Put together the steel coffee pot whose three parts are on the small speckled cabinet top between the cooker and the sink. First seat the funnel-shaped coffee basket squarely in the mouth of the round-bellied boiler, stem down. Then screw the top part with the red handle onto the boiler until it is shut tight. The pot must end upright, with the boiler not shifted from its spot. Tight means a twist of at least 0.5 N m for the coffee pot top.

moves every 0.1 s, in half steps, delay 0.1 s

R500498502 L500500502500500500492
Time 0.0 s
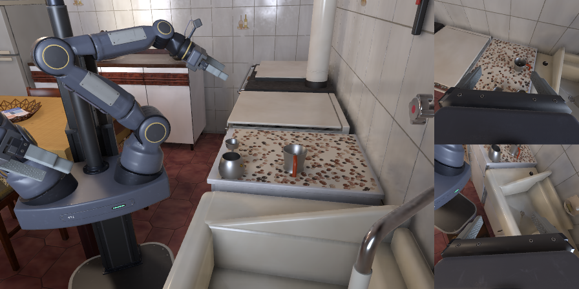C526 R423569370562568538576458451110e341517410 L503557503583555509507505400110e391530452

L499510504500500502500
L497528509499502508473
L496554515498504514500
L493578521497506521461
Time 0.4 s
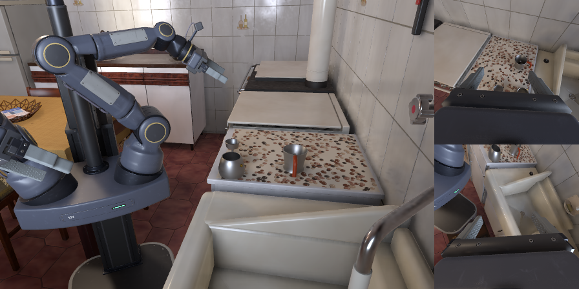C526 R423569370562568539576458451110e341517410 L502561503581558508506505400092e392530453

L492596526498508525500
L490606528498508527468
L490608526498508529500
L488610526497508531474
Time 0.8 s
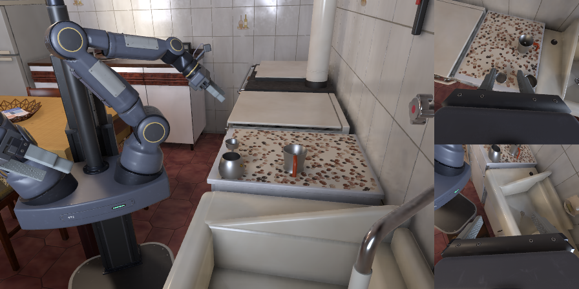C526 R423569370562568539576458451110e341517410 L501582509569572502499503400039e398522461

L490604526498508529500
L490596526498508525488
L491574520499506520500
L492552513500504514500
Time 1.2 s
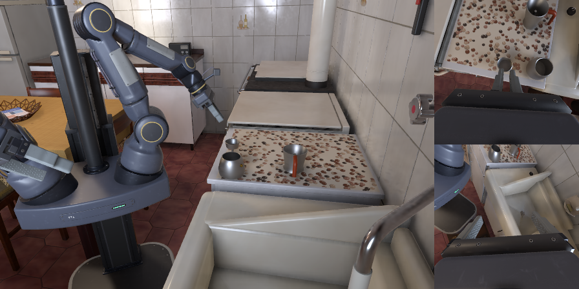C526 R423569370562568538576458451110e341517410 L498605514553585496493500400012e413513475

L495528509501502508500
L499508504
hold
hold
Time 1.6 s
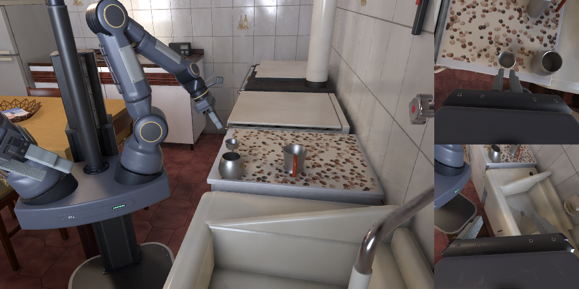C526 R423569370562568538576458451110e341517410 L498610515548587496491501400012e421511480

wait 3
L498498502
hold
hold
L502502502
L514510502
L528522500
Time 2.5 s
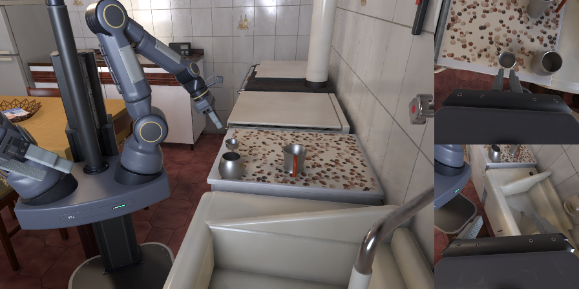C526 R423569370562568538576458451110e341517410 L498610515548587496491501400012e421511480

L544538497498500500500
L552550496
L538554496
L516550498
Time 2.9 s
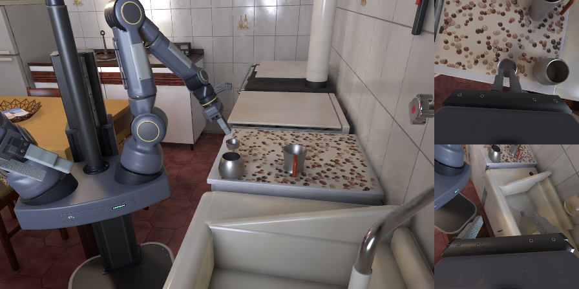C526 R423569370562568538576458451110e341517410 L507618514548588495491500400012e434509490

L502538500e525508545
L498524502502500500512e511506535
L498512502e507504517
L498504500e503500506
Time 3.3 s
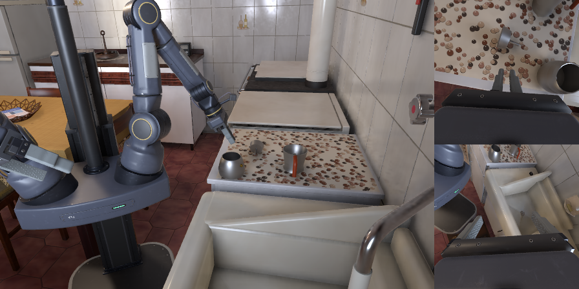C526 R423569370562568538576458451110e341517410 L509627514548588496491500400012e441510499

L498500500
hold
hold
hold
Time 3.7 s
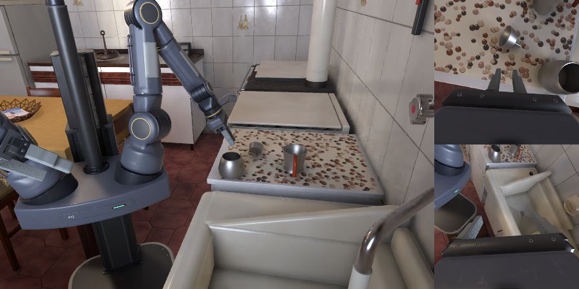C526 R423569370562568538576458451110e341517410 L509627514548588496491501400024e441510500

hold
L504498501500510502540
L510496502503522508540
L517494506506538511540
L523494507504550514540
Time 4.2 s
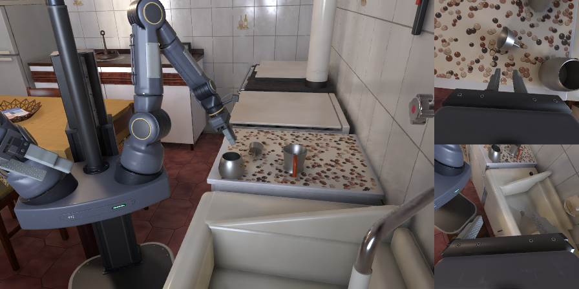C526 R423569370562568538576458451110e341517410 L511627514544590492479502402034e444510498

L529492506502562514537
L531490507502570514500
L533488507500574510500
L533488507495576507500e625540447
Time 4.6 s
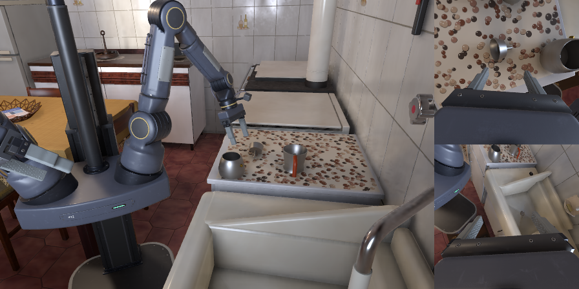C526 R423569370562568538576458451110e341517410 L517625516527594477436499423078e460512494

L533486507490576503500
L533486507486574502500
L531486505481572497500
L529486506477572495500
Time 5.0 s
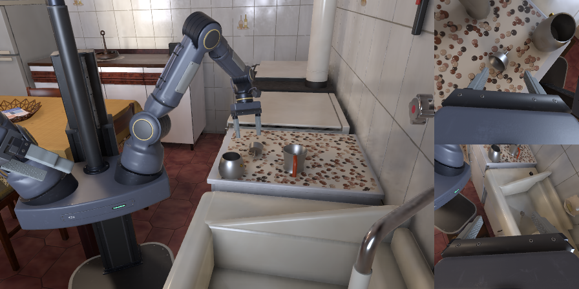C526 R423569370562568538576458451110e341517410 L525622517506592461405493471078e486522486

L527486508477564493500
L523488507478552491500
L517490506483540492500
L510492502487528494500
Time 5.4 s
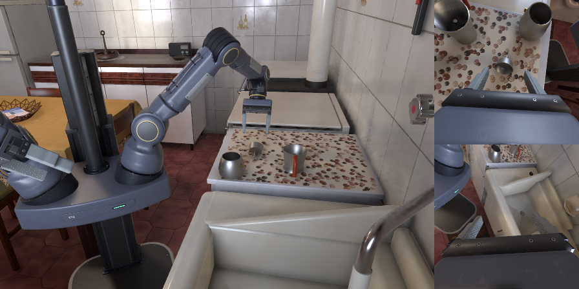C526 R423569370562568538576458451110e341517410 L532620519489584447401497516078e500534490

L504494501491514497500
hold
hold
hold
hold
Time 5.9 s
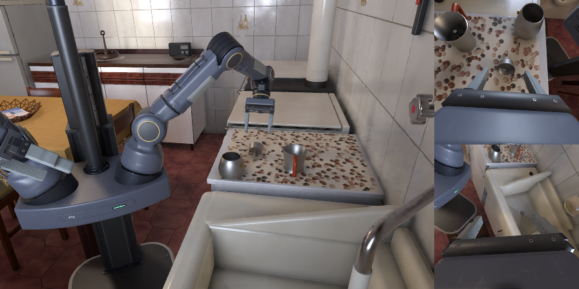C526 R423569370562568538576458451110e341517410 L533619519485582444403500525078e503538493

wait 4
L495510497500502500500
L495526491
L493544483500504500500
L493552479500506498500
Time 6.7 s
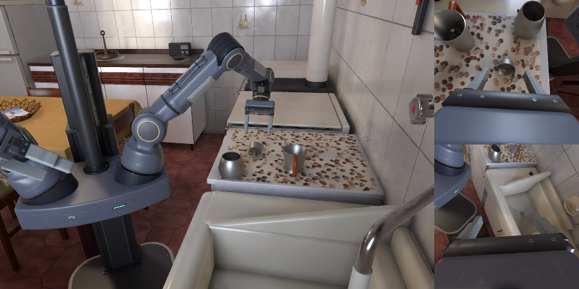C526 R423569370562568538576458451110e341517410 L532622518485582444403500526078e503538492

L492548477
L492538477
L491526483
L494516489
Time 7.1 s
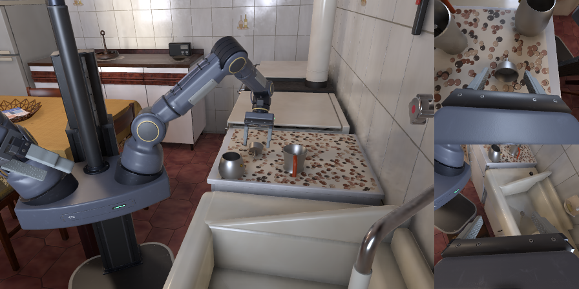C526 R423569370562568538576458451110e341517410 L531633513484582445404500529078e506541491

L497508494
hold
hold
L496498501500500500496
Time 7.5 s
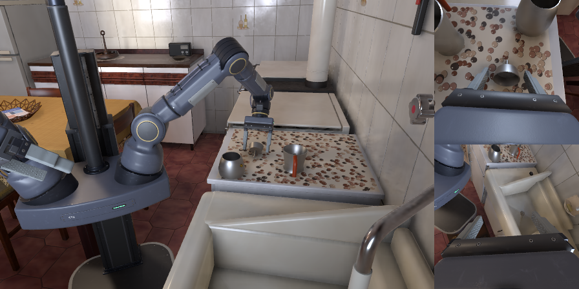C526 R423569370562568538576458451110e341517410 L531635511484582445404500529078e506541490

hold
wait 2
L498498502500500500496
L498498502500500500496
L498498500500500500496
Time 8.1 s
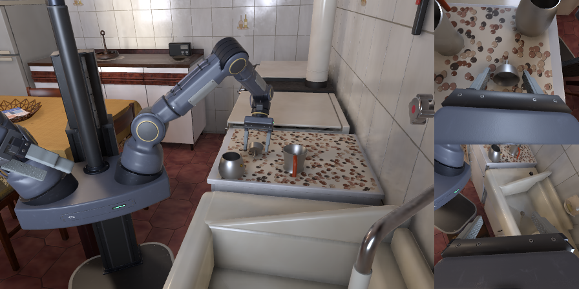C526 R423569370562568538576458451110e341517410 L531635511484582445404500529072e506541490

L498498500500500500496
L498498500500500500496
L498498502500500500496
L498498502500500500496
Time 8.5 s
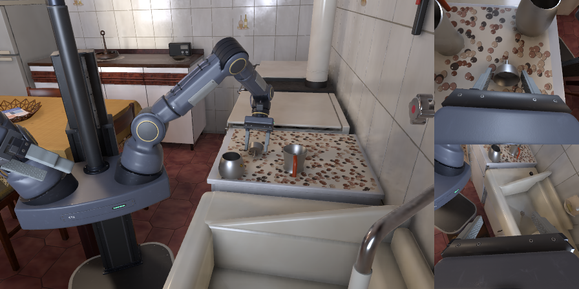C526 R423569370562568538576458451110e341517410 L531635511484582445404500529064e506541490

L496498501500500500496
L496498501500500500496
L498498500500500500496
L498498500500500500496
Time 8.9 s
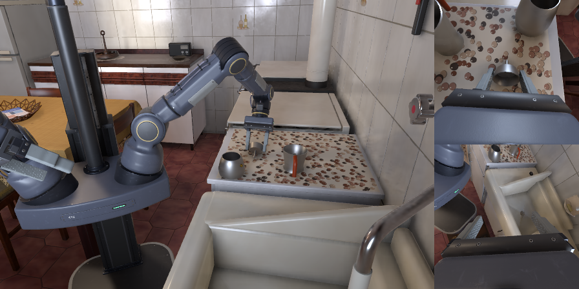C526 R423569370562568538576458451110e341517410 L531635511483582445404500529056e506541490

hold
L498498502500500498496
L498498502500500498496
L498498500500500500505
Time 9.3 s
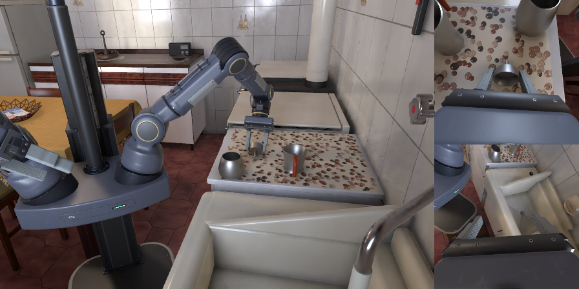C526 R423569370562568538576458451110e341517410 L531635511484582445404500529054e506541490

hold
hold
L498484502
L498472502502498500500
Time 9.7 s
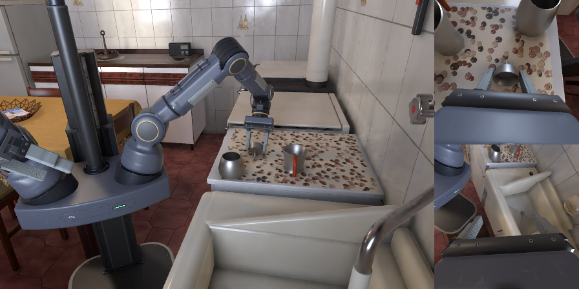C526 R423569370562568538576458451110e341517410 L531635511483582445404500529054e506541490

L498476502510494500500
L499488504520490501500
L499492506528486500500
L499494506530484499500
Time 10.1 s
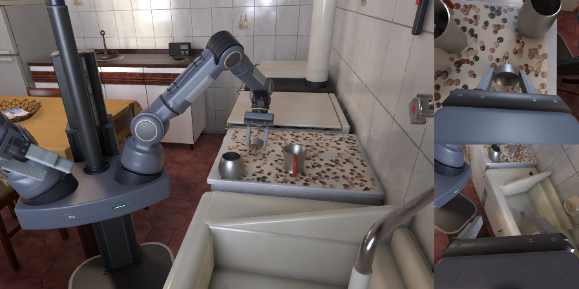C526 R423569370562568538576458451110e341517410 L531631512486587454403497523054e502536487

L499494504530484499500
L501494504530484499500
L499494504531484501500
L498494502531484501500
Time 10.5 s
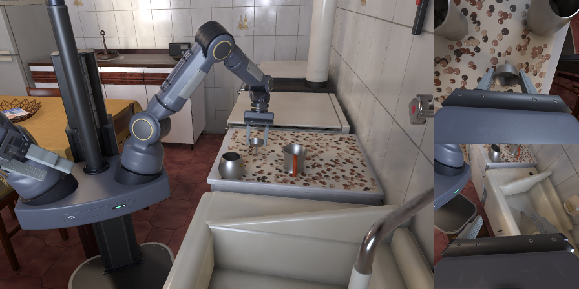C526 R423569370562568538576458451110e341517410 L531630512491596474401493509054e495529482

L498494502530484499500e473480468
L498494502530484499500
L498494502531486501500
L497494505531486501500
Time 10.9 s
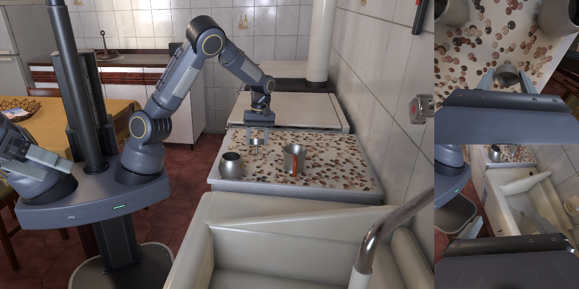C526 R423569370562568538576458451110e341517410 L531629513492600496400492495054e489525475

L497496505530484499500
L497496505530484499500
L497494505531484501500
L497494505531484501500
